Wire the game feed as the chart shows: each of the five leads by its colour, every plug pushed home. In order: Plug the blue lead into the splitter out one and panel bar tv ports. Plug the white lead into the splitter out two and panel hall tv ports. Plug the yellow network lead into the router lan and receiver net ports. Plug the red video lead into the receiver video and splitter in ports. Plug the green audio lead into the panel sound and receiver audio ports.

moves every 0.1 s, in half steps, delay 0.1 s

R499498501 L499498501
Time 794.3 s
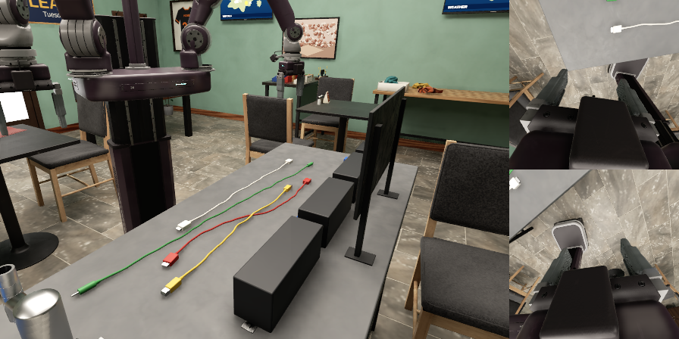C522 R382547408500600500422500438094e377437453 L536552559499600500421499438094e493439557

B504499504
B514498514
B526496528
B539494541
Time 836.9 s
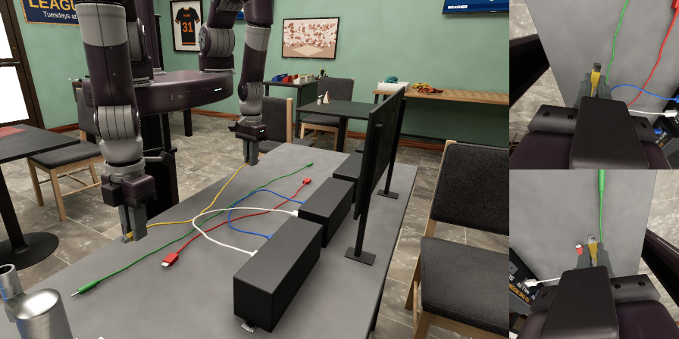C522 R439592379500600499413501550014e438467389 L497592482501600499571499430014e501467477

R458442531 L468442518
R472456521 L477460513
R482470513 L486472508
R491484505 L493486505
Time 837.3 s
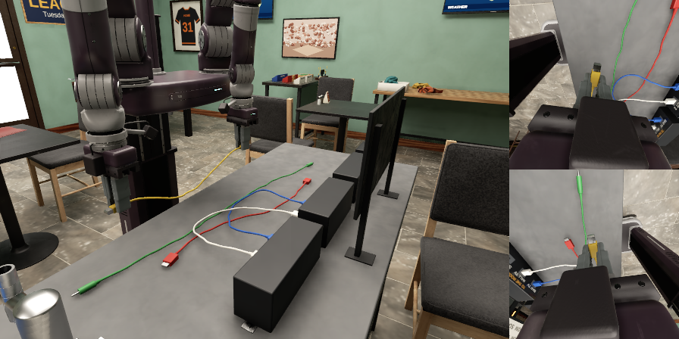C522 R431581385500600499413500550014e430455395 L490581485500600499571499430014e493455481

hold
hold
hold
hold
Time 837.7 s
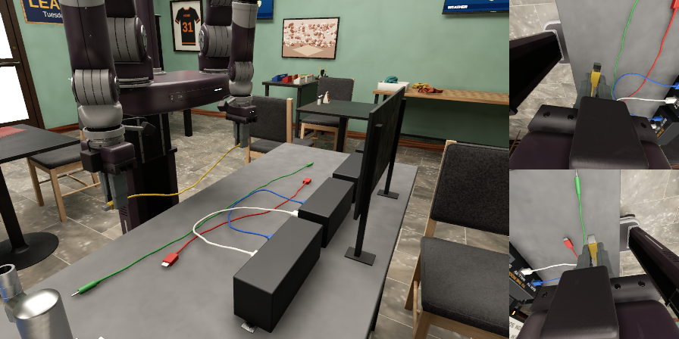C522 R431580385500600500413500550014e429453396 L490580485500600500571500430014e492453482

hold
B501503500
B502513500
B504527500
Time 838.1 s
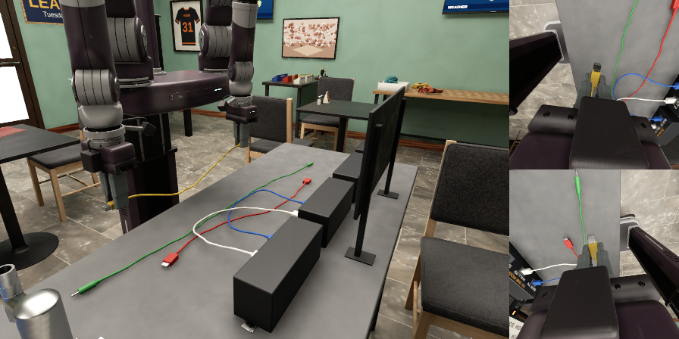C522 R431580385500600500413500550014e429453397 L490580486500600500571500430014e492453482

B505541500
B507552500
B508558500
B508561500
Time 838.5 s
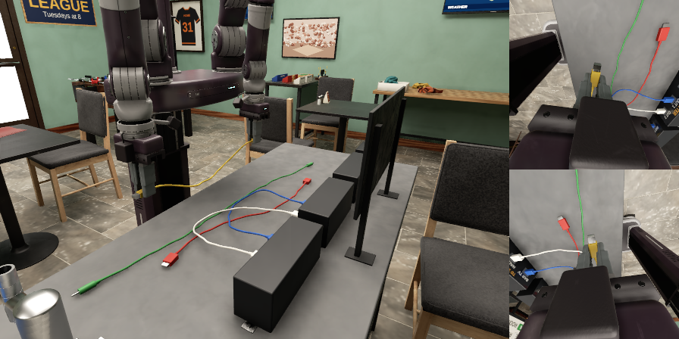C522 R443580401500600500413500550014e440453410 L503580501500600500571500430014e503453495

B507558500
B507554500
B506545501
B505533501
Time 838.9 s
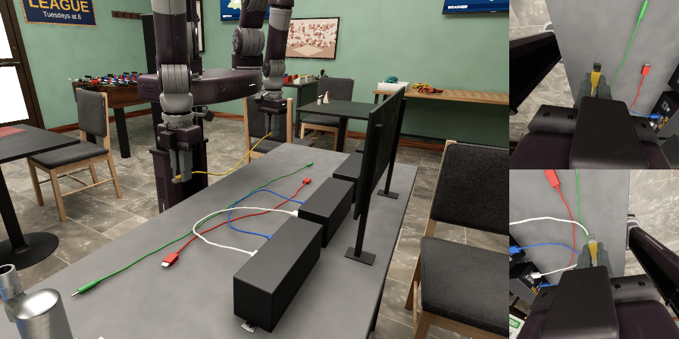C522 R459580420500600500413500550014e455453429 L518580520500600499571500429014e518453514

B503519500
hold
hold
R492502496
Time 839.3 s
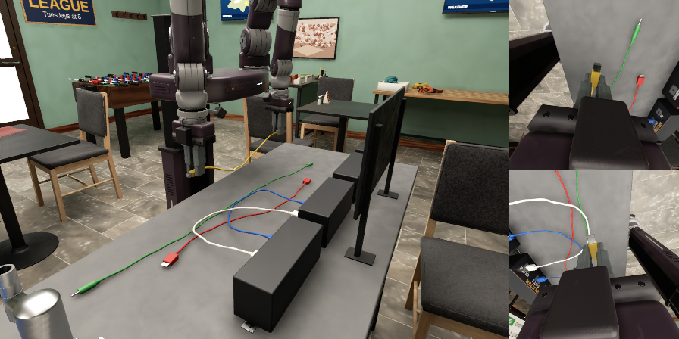C522 R463580425499600500413500550014e461453436 L523580526500600499571500430014e524453522

hold
hold
hold
hold
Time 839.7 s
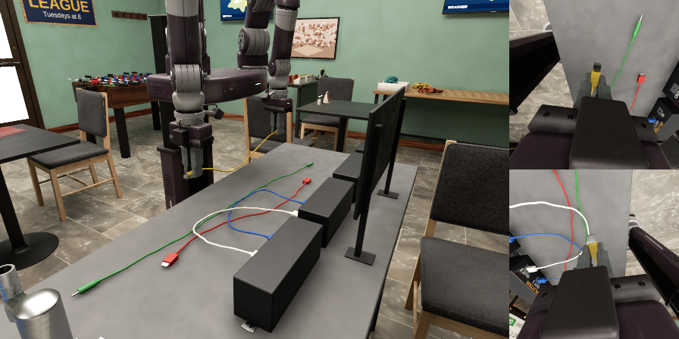C522 R463580425500600500413500550014e461453436 L522580525500600500571500430014e524453521

hold
hold
hold
hold
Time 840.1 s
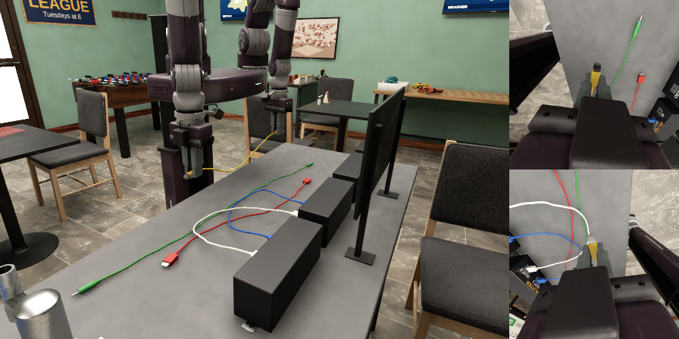C522 R463580425500600500413500550014e461453436 L522580525500600500571500430014e524453521

R509496514500496500500 L507498506500504500500
R522496524500490500500 L512496508500508500500
R538494539500484500500 L521494511500514500500
R551494556500478500500 L529494515500518500500
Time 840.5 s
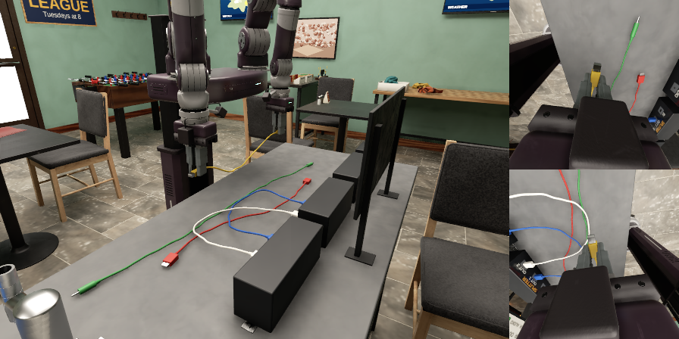C522 R466579427500600500411500545014e463453437 L524580526500600500568500427014e525453522

R565492570500472500500 L537492518500524500500
R575492581500468500500 L543490518499528498500
R579492584500466500500 L546490519501530497500
R576492583500464500500 L546490519502528499500
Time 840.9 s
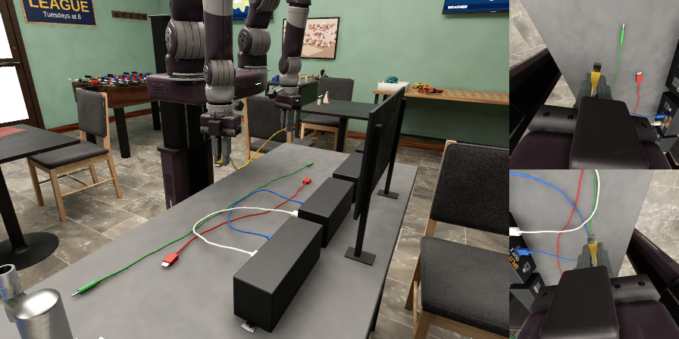C522 R481578442500600500403500526014e475451446 L532578529500600499553499415014e532451528

R575490581500464500500 L543490518502528499500
R576488578502466499500 L541490519501530497500
R579488579502466499500 L543490518499530498500
R581486579502464499500 L544490520500530500500
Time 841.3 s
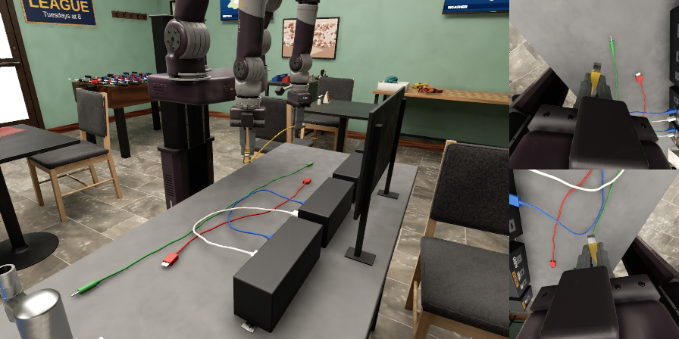C522 R498577459499600499400499500014e492449460 L542576533500600500533500406014e538449535

R585484579501464497500 L544490520502530499500
R587486576499466498500e533494577 L547492517502528499500e501496519
R588494574500464500500 L549496511502528499500
R588504569500464500500 L553504510499530498500
